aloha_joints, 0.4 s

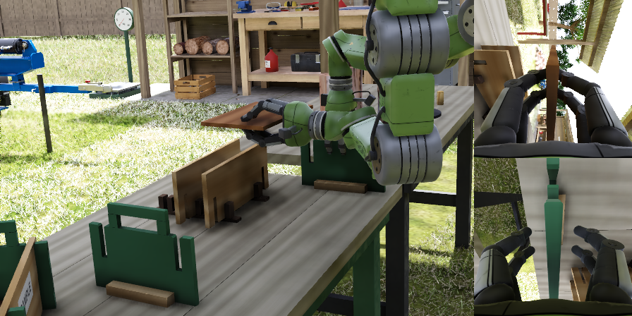R joints 20 -1 55 39 143 114 21, 518 -351 118, 0 1 -100, -21 98 1, 66, tips 19 -41 147, 18 41 147, -18 41 147, -18 -41 147. L joints -48 -9 -1 102 -71 -66 -74, 521 22 260, 99 14 0, 0 0 100, 2, tips 18 8 146, 18 -10 146, -18 -10 146, -18 8 145. Torso joints 800. Base. Camera -401 1190 583, 62 -74 -26, -78 -62 -6
[-0.836, -0.165, -0.013, 1.778, -1.237, -1.150, -1.297, 0.02, 0.018, 0.008, 0.146, 0.018, -0.010, 0.146, -0.018, -0.010, 0.146, -0.018, 0.008, 0.145, 0.341, -0.015, 0.969, 0.673, 2.491, 1.990, 0.362, 0.52, 0.019, -0.041, 0.147, 0.018, 0.041, 0.147, -0.018, 0.041, 0.147, -0.018, -0.041, 0.147, 0.800, 0.000, 0.000, 0.000]

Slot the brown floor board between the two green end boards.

[-0.837, -0.155, -0.021, 1.778, -1.240, -1.162, -1.282, 0.00, 0.018, -0.021, 0.128, 0.018, 0.032, 0.115, -0.018, 0.031, 0.116, -0.018, -0.031, 0.117, 0.341, -0.043, 1.057, 0.651, 2.461, 2.047, 0.333, 0.68, 0.019, -0.053, 0.147, 0.018, 0.053, 0.147, -0.018, 0.053, 0.146, -0.018, -0.053, 0.146, 0.800, 0.000, 0.000, 0.000]
